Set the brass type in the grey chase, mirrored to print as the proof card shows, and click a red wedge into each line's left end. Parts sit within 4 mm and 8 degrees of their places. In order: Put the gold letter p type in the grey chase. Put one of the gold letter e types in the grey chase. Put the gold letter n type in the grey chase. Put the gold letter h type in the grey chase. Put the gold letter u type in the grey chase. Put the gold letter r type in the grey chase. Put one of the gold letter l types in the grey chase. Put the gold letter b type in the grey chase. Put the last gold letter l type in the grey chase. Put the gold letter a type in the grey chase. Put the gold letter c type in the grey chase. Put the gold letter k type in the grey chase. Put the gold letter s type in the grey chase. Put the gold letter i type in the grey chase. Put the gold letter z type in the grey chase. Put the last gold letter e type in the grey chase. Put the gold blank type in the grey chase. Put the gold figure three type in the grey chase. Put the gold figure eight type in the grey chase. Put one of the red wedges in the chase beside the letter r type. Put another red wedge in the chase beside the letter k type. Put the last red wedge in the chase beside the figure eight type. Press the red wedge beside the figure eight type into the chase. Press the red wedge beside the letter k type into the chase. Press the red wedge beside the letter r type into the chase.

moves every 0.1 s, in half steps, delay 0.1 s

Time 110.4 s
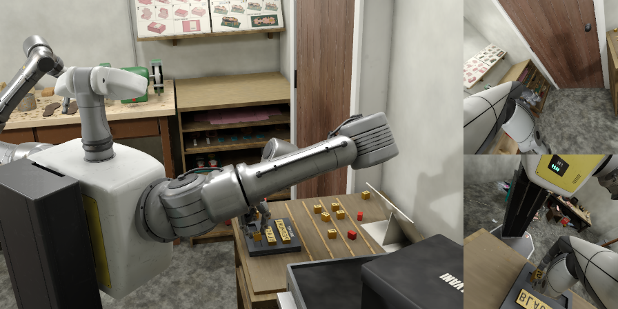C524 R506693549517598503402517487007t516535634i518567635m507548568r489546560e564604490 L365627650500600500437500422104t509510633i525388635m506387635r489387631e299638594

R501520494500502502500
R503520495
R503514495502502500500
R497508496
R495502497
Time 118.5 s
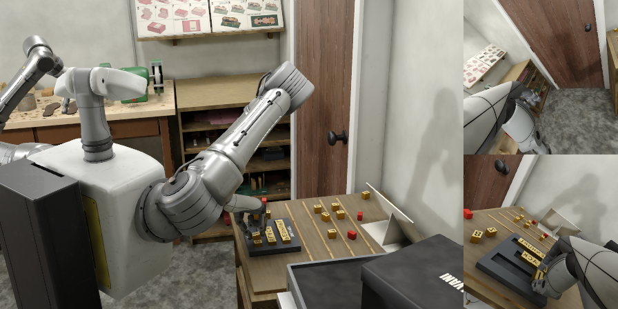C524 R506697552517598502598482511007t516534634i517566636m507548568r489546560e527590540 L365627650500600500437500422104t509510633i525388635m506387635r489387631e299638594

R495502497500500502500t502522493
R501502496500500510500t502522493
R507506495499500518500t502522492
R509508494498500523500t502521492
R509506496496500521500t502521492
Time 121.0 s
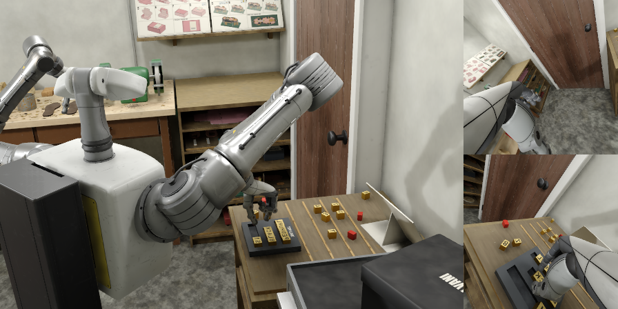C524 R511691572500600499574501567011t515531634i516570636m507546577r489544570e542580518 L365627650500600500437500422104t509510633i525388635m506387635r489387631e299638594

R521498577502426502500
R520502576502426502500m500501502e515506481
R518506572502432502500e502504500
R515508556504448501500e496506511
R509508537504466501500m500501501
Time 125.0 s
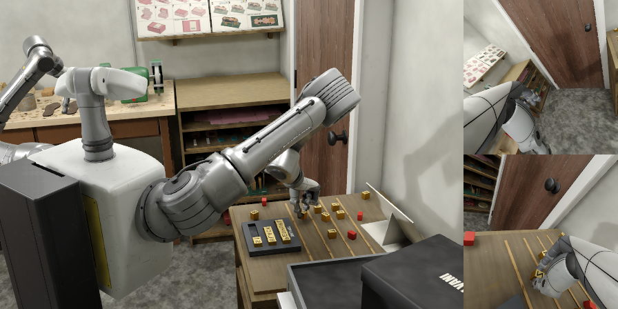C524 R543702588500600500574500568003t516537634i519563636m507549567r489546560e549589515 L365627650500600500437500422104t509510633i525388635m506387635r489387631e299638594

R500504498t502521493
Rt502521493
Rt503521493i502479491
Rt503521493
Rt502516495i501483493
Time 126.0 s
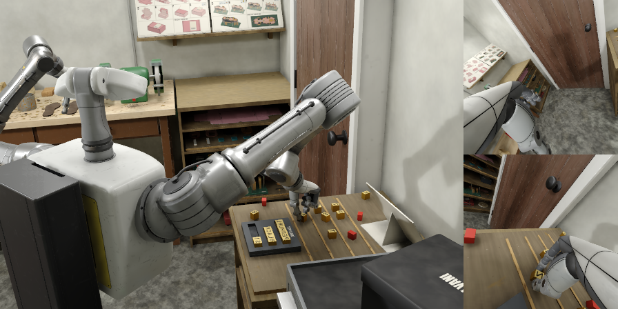C524 R542703588500600500574500568006t516534634i520565636m507549567r489546560e549589516 L365627650500600500437500422104t509510633i525388635m506387635r489387631e299638594

Rt500498500i500503500
Rt499494500i499507499m500499504r500499503
Rt499493500i498508499m500498507r500498506
Rt499496500i497505500m500499509r500497507
Ri498502500m500499507r500498507
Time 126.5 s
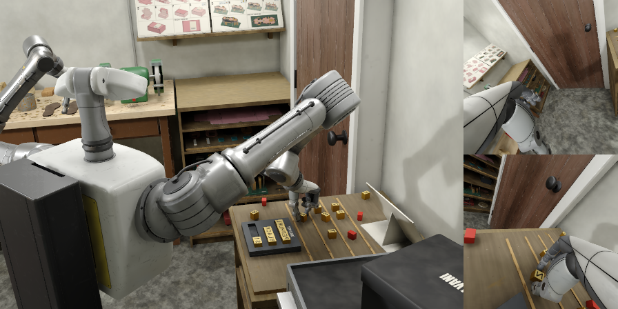C524 R542703588500600500574500568016t515528634i518573635m507547574r489544566e549589516 L365627650500600500437500422104t509510633i525388635m506387635r489387631e299638594

Rm500500505r500500505
R501494496i499500500
R501468496m500500502r500500502
R501442496e490462481
R509442494e494462477
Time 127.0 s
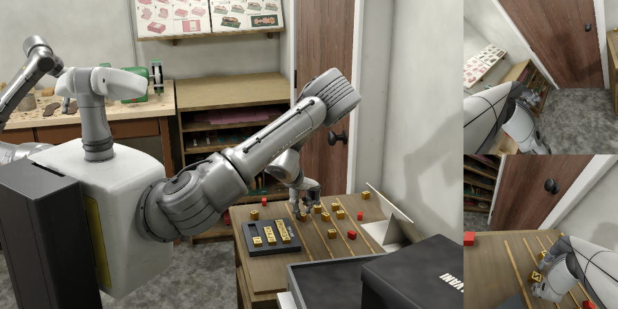C524 R543697588500600500574500568016t515528634i516573636m507546579r489543571e548585513 L365627650500600500437500422104t509510633i525388635m506387635r489387631e299638594

R522454490m500501501
R537454483
R549444479
R551438478e523492430
R547438479e524500432
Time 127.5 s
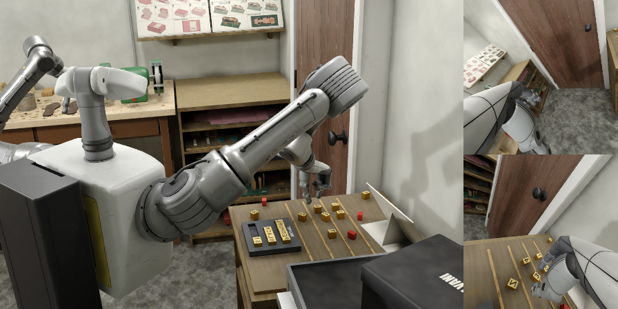C524 R553682584500600500574500568016t515528634i516573636m507547580r489543571e551579499 L365627650500600500437500422104t509510633i525388635m506387635r489387631e299638594

R537454481
R524470489
R511486494
hold
hold
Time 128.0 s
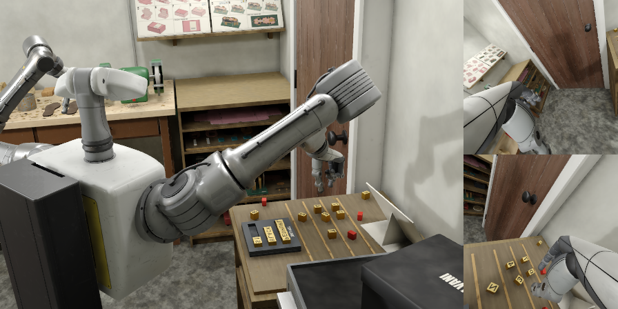C524 R558675582500600500574500568016t515528634i516573636m507547580r489543571e553578491 L365627650500600500437500422104t509510633i525388635m506387635r489387631e299638594

hold
R494506499500516500500
R486514503500536502500
R475524507500556500500
R469532508500572500500
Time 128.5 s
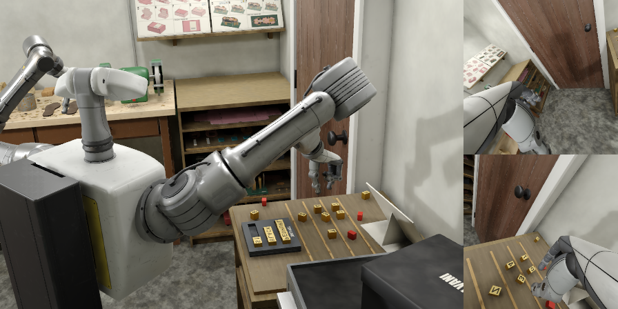C524 R556678582499600500588501548016t515528634i516573636m507547580r489543571e550578500 L365627650500600500437500422104t509510633i525388635m506387635r489387631e299638594

R467536508500580500500e457514606
R467538506500582498500
R467536506498582498500
R467536506498580500500
R469532506500578500500
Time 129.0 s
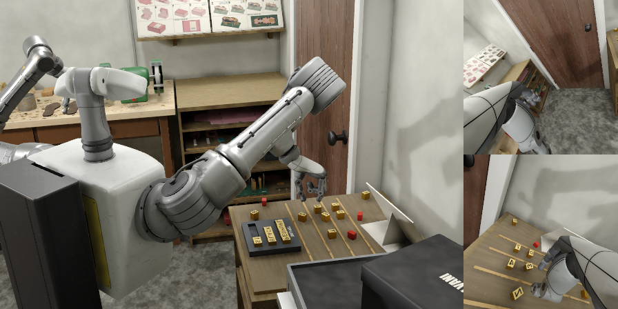C524 R546688585500600500597501474016t515528634i516573636m507547580r489543571e540586525 L365627650500600500437500422104t509510633i525388635m506387635r489387631e299638594

R471526506500574500500
R476522504500556500500
R484522501500536500500
R494512499500516500500
R500504498500504502500
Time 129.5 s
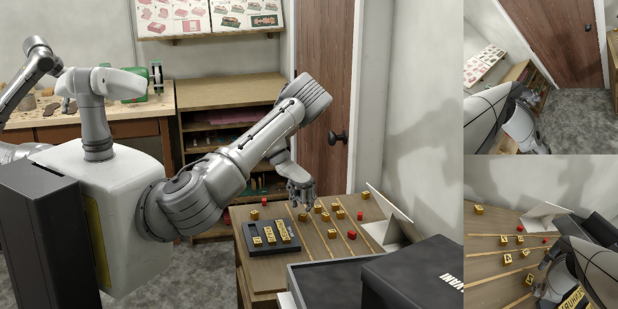C524 R541694587500600500575500434016t515528634i516573636m507547580r489543571e536595535 L365627650500600500437500422104t509510633i525388635m506387635r489387631e299638594

hold
hold
R504518501500498500500
R507538505500496498500
R505536505
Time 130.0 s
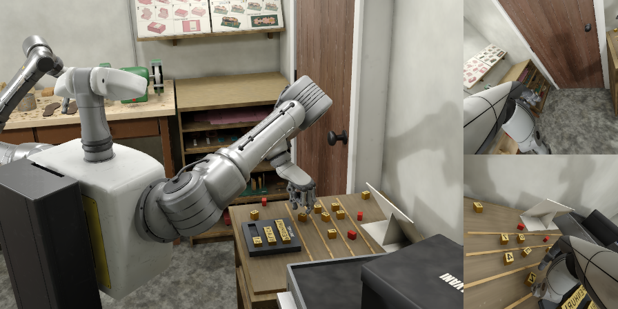C524 R542700588500600500577500436016t515528634i516573636m507547580r489543571e536599536 L365627650500600500437500422104t509510633i525388635m506387635r489387631e299638594

R502522502t500502500i500497500
R499510496t501505500i500494500
Rt501505500i501494500e495500505
Rt501505500i501493500
Rt500501500i500498500
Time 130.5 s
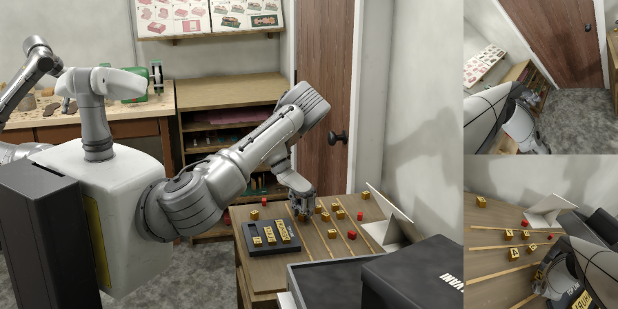C524 R542702588500600500577500436009t516532634i517568636m507547580r489543571e536600537 L365627650500600500437500422104t509510633i525388635m506387635r489387631e299638594

R502498498t501507498i501491497m500500499r500500499
Rt501516495i502484494m500500496r500500497
Rt502522492i503479491
R499494496t502522493i503480493m500500496r500500497
R499474496t502522493m500500497r500500497
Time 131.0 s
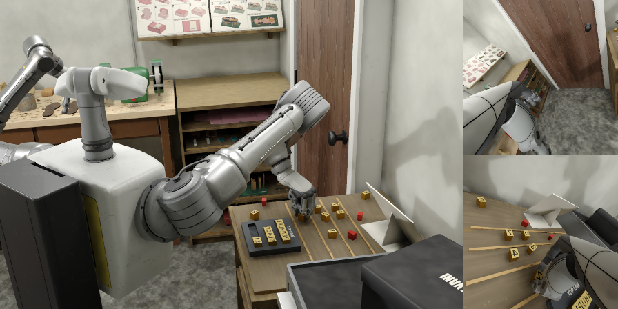C524 R542701588500600500577500436007t516533634i517566635m507548576r489543568e536600537 L365627650500600500437500422104t509510633i525388635m506387635r489387631e299638594

R499454496500502502500t502521493i504480493m500500497r500500497
R492446489500516502500t502521493i504479492m500500497r500500497
R482450481500532502500t502521493m500500497r500501497
R470464473502554502500t502521493m500500497r500501497
R461478465505570503500t502521493m500500497r500501497
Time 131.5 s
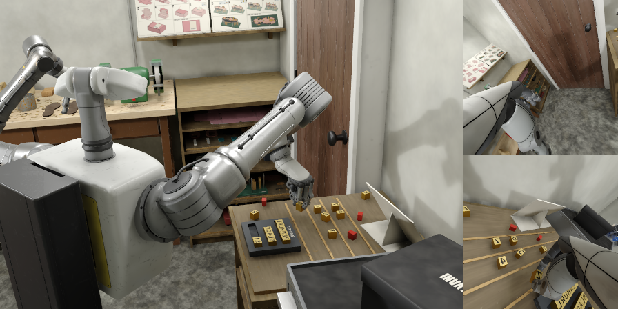C524 R538690585499600502559502420007t516534634i518566636m507548572r489544563e537594534 L365627650500600500437500422104t509510633i525388635m506387635r489387631e299638594

R458490459505578503500t502521493m500500497r500501498e516508487
R457496457505580503500t502521493m500501497r500501498e521508482
R455498458505580503500t502521493r500501499e526508475
R455500458507580503500t502521493r500502499e531506468
R455500458506580501500t502521493e531502461
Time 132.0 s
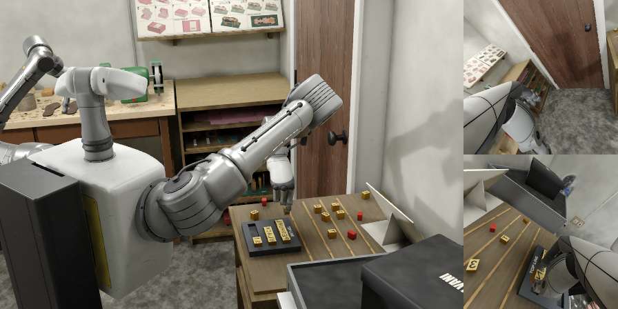C524 R525689574502600508483509402007t516534634i518566636m507549568r489546560e543594527 L365627650500600500437500422104t509510633i525388635m506387635r489387631e299638594

R453500458506580501500t502521493e532498455
R453500458504580501500t502521493e531496451
R453498458504580499500
R454498460506580499500
R454500460506580499500
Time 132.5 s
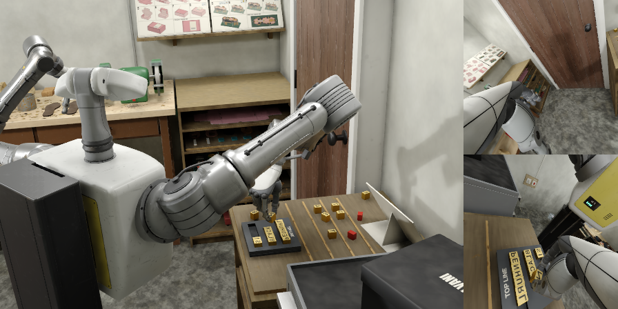C524 R513689564512599509422515440007t516534634i518566636m507549568r489547560e551591513 L365627650500600500437500422104t509510633i525388635m506387635r489387631e299638594

R456504462504578497500
R458508463502572498500e511480459
R466512472502556500500
R478514482502536500500
R490510490500518500500
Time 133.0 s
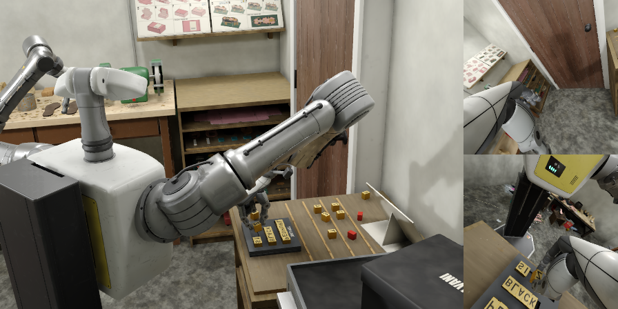C524 R505691557517598503403518484007t516534634i518566636m507549568r489547560e553587504 L365627650500600500437500422104t509510633i525388635m506387635r489387631e299638594

hold
hold
R499498496502500502500
hold
hold
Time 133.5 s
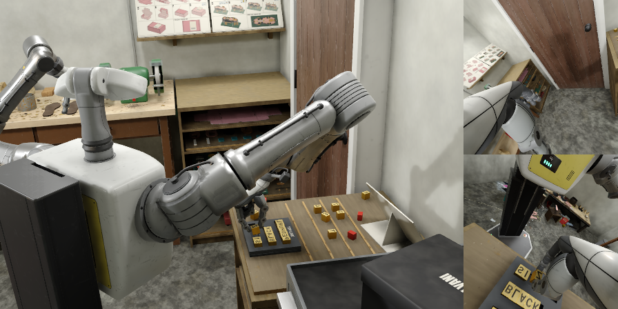C524 R504692556517599503402517487007t516534634i518566636m507549568r489547560e554587503 L365627650500600500437500422104t509510633i525388635m506387635r489387631e299638594

R502512498500504500500
R501524496500506500500
R501522496502504500500
R501514496502502500500
R497506494
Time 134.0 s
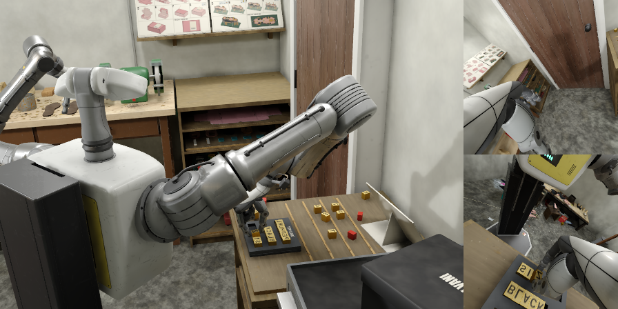C524 R505697556517599503402517490007t516534634i518566636m507549568r489547560e555590504 L365627650500600500437500422104t509510633i525388635m506387635r489387631e299638594

R495502497
R502502498500500508500
R507506497497500519500
R511508494496500523500
R511508494498500523500
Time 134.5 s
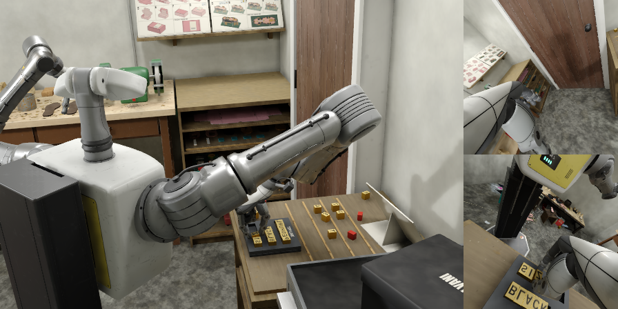C524 R505698556504600501401504490007t516534634i518566636m507549568r489547560e559597501 L365627650500600500437500422104t509510633i525388635m506387635r489387631e299638594

R506504497499500515500
hold
Rt505521493
hold
Rt504516495i501484495
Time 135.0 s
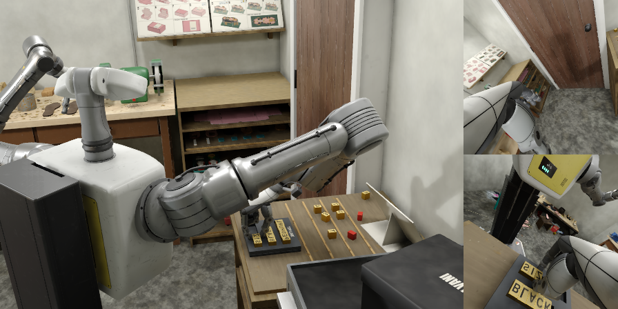C524 R505699556500600500401500489007t516534634i518566636m507549568r489547560e560600499 L365627650500600500437500422104t509510633i525388635m506387635r489387631e299638594

Rt501505499i500495499
Rt500499500i501500500
Ri501500500
Rt500499500i501500500
Ri500501500
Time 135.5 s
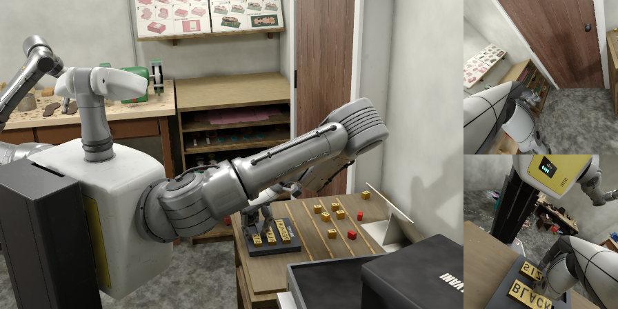C524 R505699556500600500401500490011t515532634i518568636m507549568r489547560e560600499 L365627650500600500437500422104t509510633i525388635m506387635r489387631e299638594

Rt500498500i500503500
Rt500496499i500505499
Rt499495499
Rt499495500i500502500
R502496498
